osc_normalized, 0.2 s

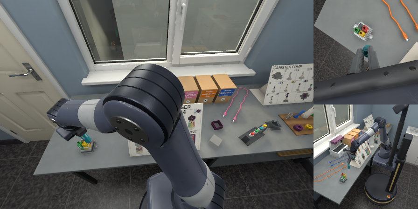R 343 462 251, 24 26 -93, 76 -65 1, 12. Base. Head -6 49. Camera 18 147 774, 66 -7 -75, -10 -99 0

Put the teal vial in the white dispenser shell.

[0.115, 0.237, -0.137, 0.011, -0.006, -0.077, 0.99, 0.000, 0.000, 0.000, 0.000, 0.000]
